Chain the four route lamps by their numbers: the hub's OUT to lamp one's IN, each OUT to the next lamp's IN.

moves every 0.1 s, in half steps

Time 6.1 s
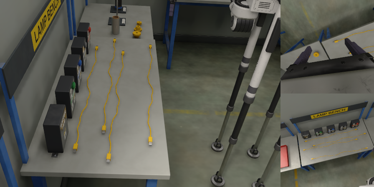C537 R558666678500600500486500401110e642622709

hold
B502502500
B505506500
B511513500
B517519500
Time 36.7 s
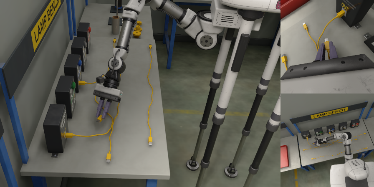C537 R470708485472570434408500539015e512608586

R475480531503556500500e488548570
R474484538501560499500e481574569
R473488535500560500500e477588552
R471496535500562500500e475592531
R472502537500562500500e477568501
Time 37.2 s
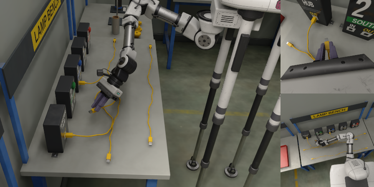C537 R463705494442571460444501583015e507626601

R474510538500562500500
R476516535501560501500
R475522534501556501500
R472524531500552500500
R467522524500538500500
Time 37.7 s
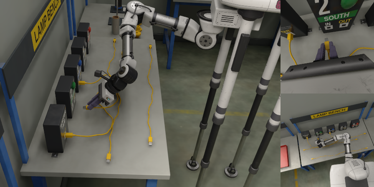C537 R456710503430571494492501600015e503635592

R463518515501522501500
R468512506500510500500e496506483
R475504501
R487500499
hold
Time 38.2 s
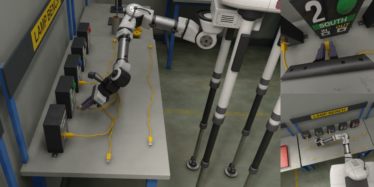C537 R449712504429571499499500600015e502638589

hold
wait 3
R492498500501500501500
R485496502
R479498502501500501500
R477498501
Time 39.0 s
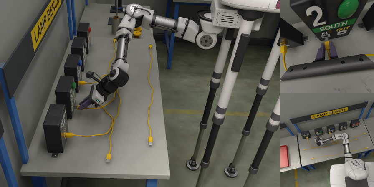C537 R446712505429570500499499600015e502638588

R480500501
R483500501
R480500501500500503500
R475500501500500506500
R475500501
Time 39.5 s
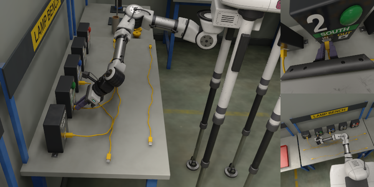C537 R443712505429570500499499600015e501638588

R472500501499500507500
R472500501
R475500501
R492500500500500503500
R501500501499500501500
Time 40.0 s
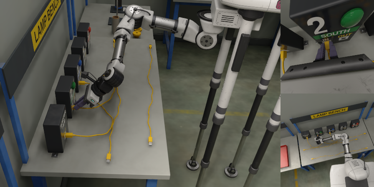C537 R442712505428570500499499600015e501639588

hold
R501498501500500500500
hold
hold
R500500500500502500517
hold
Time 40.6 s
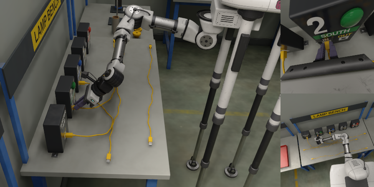C537 R442712505428570500499500600015e501639588

R500498500500500500500
hold
R504494501
R512490505500502500503
R520482523500506500500e506478514
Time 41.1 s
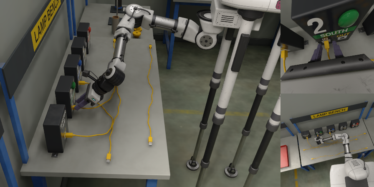C537 R444710506429570500500500600035e501638589

R525474547500512500505
R525474579500520500500
R524480608500526500500
R520484624500530500500e529472572
R519486628500532500500e533470571
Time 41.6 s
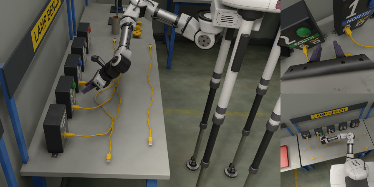C537 R449704532430570516522500598040e507631604

R519488631500534500500e536476570
R521490632501534499500e540480572
R521490632501532499500
R521492629500532500500e545514578
R521494629500534500500e549520582
